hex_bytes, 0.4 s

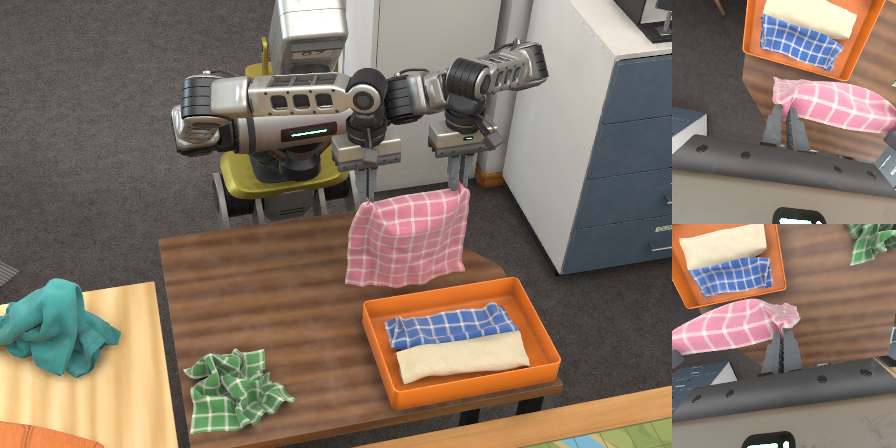R 77 1100 1287, 3 99 -10, -96 0 -28, 3. L 245 1101 1331, 2 100 -10, -96 -1 -26, 9. Base. Camera 2164, 1 67 74, 100 -2 0

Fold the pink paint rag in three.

8828278C27FD7AC7EFF8786C8438A98117BA7FEEE3800800800
